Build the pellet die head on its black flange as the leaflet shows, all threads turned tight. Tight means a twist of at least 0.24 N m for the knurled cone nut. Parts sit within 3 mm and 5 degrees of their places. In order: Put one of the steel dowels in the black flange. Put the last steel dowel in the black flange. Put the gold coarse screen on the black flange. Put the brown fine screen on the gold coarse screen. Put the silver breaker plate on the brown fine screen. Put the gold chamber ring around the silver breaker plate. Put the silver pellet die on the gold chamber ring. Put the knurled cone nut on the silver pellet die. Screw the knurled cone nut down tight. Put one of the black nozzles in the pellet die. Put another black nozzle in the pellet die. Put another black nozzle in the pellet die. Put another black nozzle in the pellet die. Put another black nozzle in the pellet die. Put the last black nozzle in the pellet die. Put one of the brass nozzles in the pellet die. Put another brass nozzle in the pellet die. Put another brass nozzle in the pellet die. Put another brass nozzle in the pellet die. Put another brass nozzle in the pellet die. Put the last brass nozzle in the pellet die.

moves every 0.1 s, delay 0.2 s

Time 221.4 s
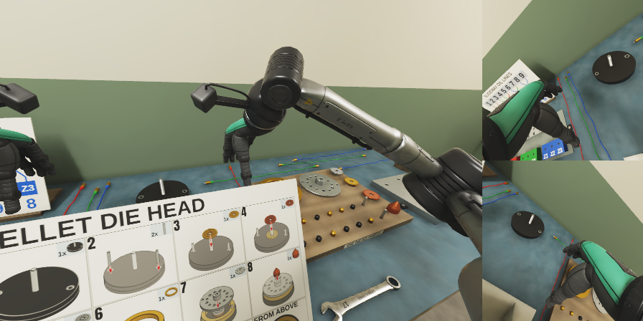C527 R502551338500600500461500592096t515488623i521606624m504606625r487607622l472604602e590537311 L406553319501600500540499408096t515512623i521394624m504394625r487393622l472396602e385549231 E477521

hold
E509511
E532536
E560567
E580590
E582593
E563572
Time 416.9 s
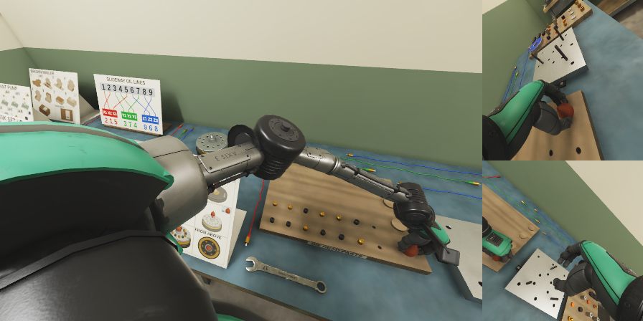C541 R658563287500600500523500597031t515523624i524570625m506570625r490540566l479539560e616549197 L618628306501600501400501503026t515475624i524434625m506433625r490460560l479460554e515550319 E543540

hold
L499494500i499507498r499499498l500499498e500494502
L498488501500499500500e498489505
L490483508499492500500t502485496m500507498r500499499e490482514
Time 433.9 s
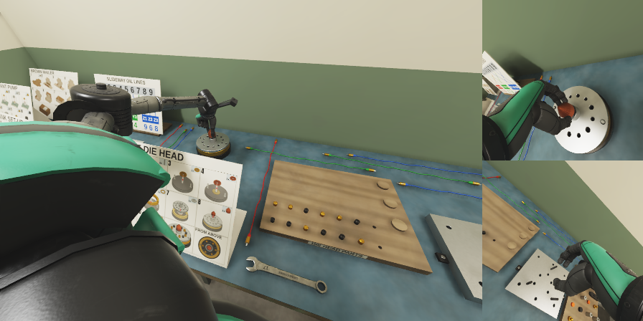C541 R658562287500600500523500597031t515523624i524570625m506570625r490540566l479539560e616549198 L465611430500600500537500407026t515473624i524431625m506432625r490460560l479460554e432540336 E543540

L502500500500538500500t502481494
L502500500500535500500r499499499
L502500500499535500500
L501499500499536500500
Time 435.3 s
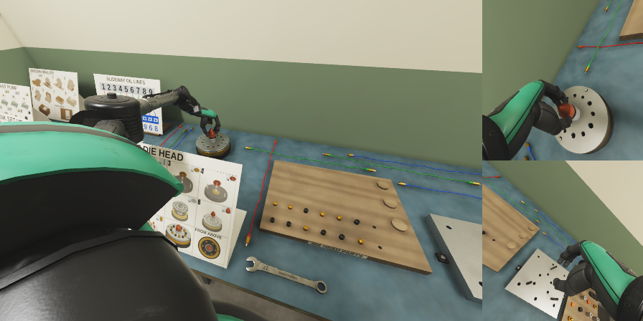C541 R658562287500600500523500597031t515523624i524570625m506570625r490540566l479539560e616549197 L465611431500600501422501437025t516474624i524432625m505434625r490457556l478459551e435545337 E543540

Lt500501500i500497500m500498500
Lt501502500i500497500m500497500
Lt501503500i500497500m500496500
Lm500497500
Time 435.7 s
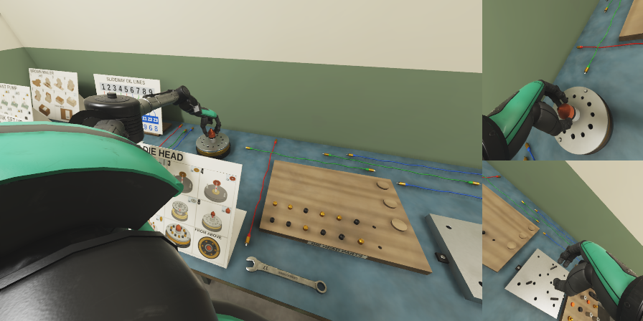C541 R658563287500600500523500597031t515523624i524570625m506570625r490540566l479539560e616549197 L465611431500600500422500437031t515477624i524430625m505431625r490457556l478459551e435545337 E543540

Lr500502502l500501502
Lt500501500m501499500r500501504l500501503
L499500500500494500500r500503504l501503504
L499500499500480500500t499500500m501499500r500501506l501501505
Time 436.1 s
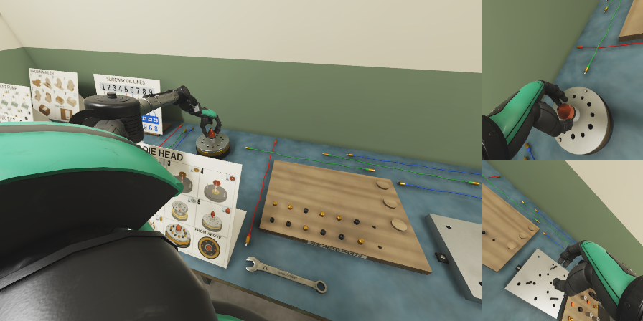C541 R658563287500600500523500597031t515523624i524570625m506570625r490540566l479539560e616549197 L465611431500600500422500437036t516479624i524428625m505428625r490457556l478459551e435545337 E543540

L499500499501469500500r500500504
L500499498501465499500r500500504l500500503
L501499498501465499500i499499500
L502500499500465499500r500500502l500500502
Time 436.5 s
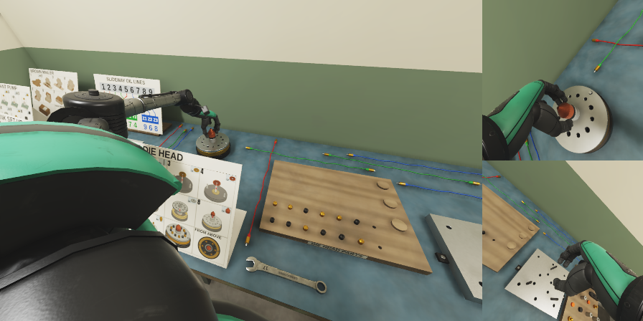C541 R658563287500600500523500597031t515523624i524570625m506570625r490540566l479539560e616549197 L464611430500600500444500417037t515480624i524427625m506427625r490459563l479461557e429542334 E543540

L501500500500465500500
L501500500500460500500r500500501
L500499501501455500500
L500499501501450500500e524500512
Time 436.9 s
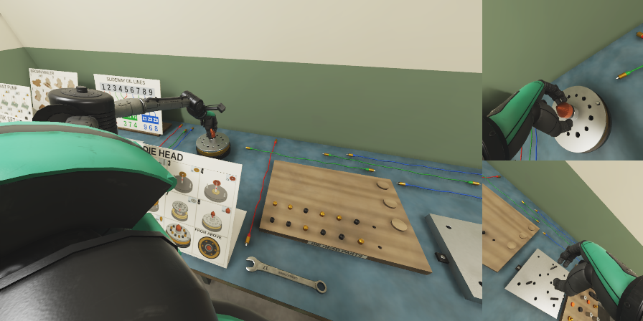C541 R658563287500600500523500597031t515523624i524570625m506570625r490540566l479539560e616549197 L465611430500600500490500401038t515480624i523427625m506427625r490459565l478461560e425540332 E543540

L500499501501445500500
L501499501501443501500
L501500501500447501500
L500500501500452500500
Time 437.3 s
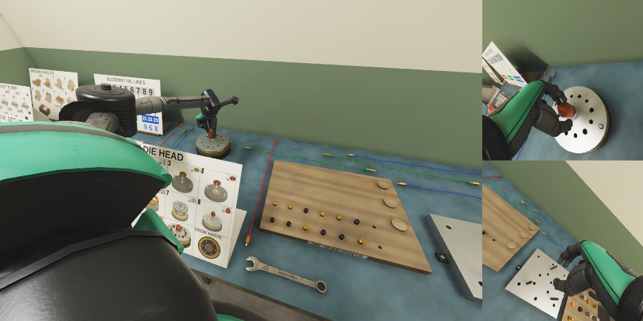C541 R658562287500600500523500597031t515523624i524570625m506570625r490540566l479539560e616549198 L465611430501600501557500418038t515480624i523427625m506427625r490460566l478461560e434541337 E543540

L500500499499465500500
L500500498499483500500
hold
hold
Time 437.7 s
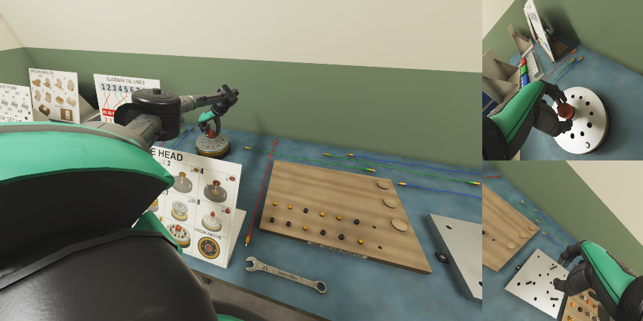C541 R658563287500600500523500597031t515523624i524570625m506570625r490540566l479539560e615549197 L465611430501600501593500463038t515480624i523427625m506427625r490460566l478461560e455545342 E543540

hold
hold
Lt500496500i500503500m500503500
Lt500495500i500505500m500505500
Lt500495500m500505500
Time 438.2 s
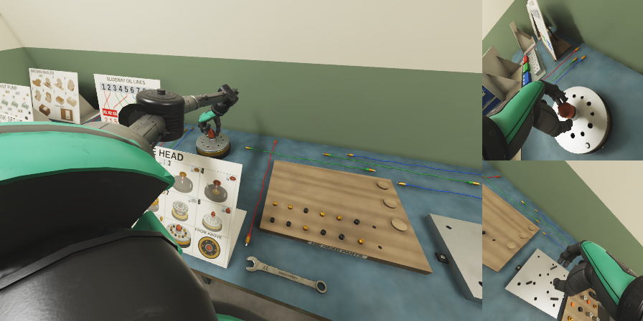C541 R658562287500600500523500597031t515523624i524570625m506570625r490540566l479539560e616549197 L465611430501600500593500463038t515480624i523427625m506427625r490460566l478461560e457545342 E543540

Lt500495500i501500500m500501500
Lt500496500i500499500m500499500
Lt500497499i500503499m500503499
Lt501490497i499507499m500508498r500500498l501500498
